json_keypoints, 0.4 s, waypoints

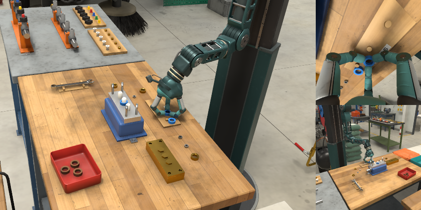R 414 -85 11, 0 0 -100, -88 47 0, 21, tips 0 -17 135, 17 10 136, -17 10 136. Base. Camera 1417 469 807, -72 -43 -55, -56 82 9
{"arm": {"points": [413.5, -84.4, 130.8, 431.8, -94.3, 10.8, 395.8, -75.0, 10.7], "thumb": [0.0, -17.3, 135.2], "index": [16.7, 9.7, 135.9], "middle": [-16.9, 9.8, 135.9]}, "base": [0.0, 0.0, 0.000]}

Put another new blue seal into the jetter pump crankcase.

{"arm": {"points": [413.3, -84.4, 151.5, 425.2, -90.9, 31.5, 402.0, -78.4, 31.4], "thumb": [0.0, -6.4, 128.1], "index": [-0.2, -0.3, 122.1], "middle": [0.0, -0.2, 122.2]}}
